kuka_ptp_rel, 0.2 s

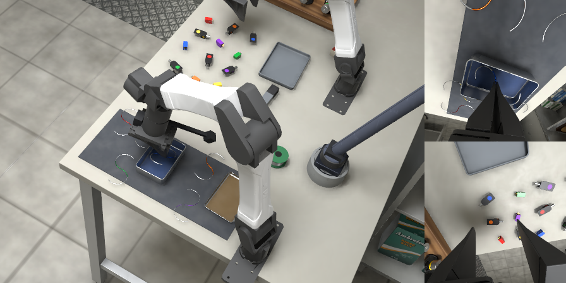R joints 0 26 73 82 89 1, 398 -296 117, -2 2 -100, 2 100 2, 75. L joints 16 15 106 52 94 27, 364 206 37, 13 3 -99, -20 98 0, 1. Camera -4 918 1231, 20 -55 -81, -87 -48 12

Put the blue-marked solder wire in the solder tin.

L: PTP_REL {A1 -0.44, A2 0.28, A3 2.13, A4 -2.53, A5 0.00, A6 -0.46}
L: GRIP(0.0)
